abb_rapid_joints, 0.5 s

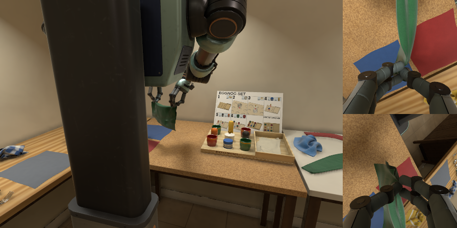R joints 54 -19 40 17 -114 -123, 544 28 258, -43 34 -84, -68 49 54, 0, tips 0 -6 144, 12 7 146, -12 5 145. L joints 53 -7 51 -5 -107 -31, 650 178 258, -4 2 -100, -81 58 5, 0, tips 0 9 146, 12 -1 147, -12 -2 146. Torso joints 862. Base. Camera -466 -265 510, 92 28 -28, 29 -96 -2
T_ROB_R: MoveAbsJ [54.0,-18.7,40.0,17.1,-113.8,-122.5], vmax, fine, tool0;
T_ROB_R: g_MoveTo 0.0;
T_ROB_R: Set_thumb [0.0,-5.5,143.7];
T_ROB_R: Set_index [11.5,7.0,145.6];
T_ROB_R: Set_middle [-11.5,5.5,145.2];
T_ROB_L: MoveAbsJ [53.3,-6.8,50.8,-5.0,-106.6,-31.1], vmax, fine, tool0;
T_ROB_L: g_MoveTo 0.0;
T_ROB_L: Set_thumb [0.0,8.9,145.6];
T_ROB_L: Set_index [11.5,-1.0,146.8];
T_ROB_L: Set_middle [-11.5,-2.3,146.0];
Set_torso [862.0];
Set_base [0.0,0.0,0.0];

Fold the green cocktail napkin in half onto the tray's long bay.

T_ROB_R: MoveAbsJ [53.8,-18.7,39.7,17.0,-113.3,-122.7], vmax, fine, tool0;
T_ROB_R: Set_thumb [0.0,-0.6,141.5];
T_ROB_R: Set_index [11.5,3.4,144.3];
T_ROB_R: Set_middle [-11.5,2.0,143.6];
T_ROB_L: MoveAbsJ [53.2,-6.8,50.4,-5.0,-106.1,-31.1], vmax, fine, tool0;
T_ROB_L: Set_thumb [0.0,0.4,141.9];
T_ROB_L: Set_index [11.5,6.2,143.4];
T_ROB_L: Set_middle [-11.5,3.0,143.5];
Set_torso [868.1];
Set_base [-0.1,0.0,0.0];
